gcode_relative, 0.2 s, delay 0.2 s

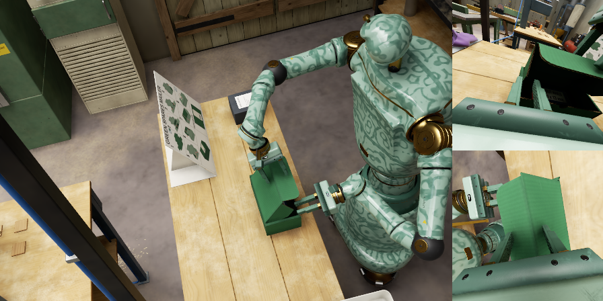R 521 33 982, -22 33 -92, 96 -10 -26, 60. L 487 147 915, 96 -16 -23, -15 -99 6, 22. Base. Camera 804 924 2316, -9 -62 -78, -94 32 -15

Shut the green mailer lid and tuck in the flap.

T1 G91 G1 X-0.2 Y0.1 Z-0.5 A0.0 B0.0 C0.0 S59.4
T2 G91 G1 X13.8 Y26.0 Z-5.0 A-4.8 B13.0 C-0.5 S17.4
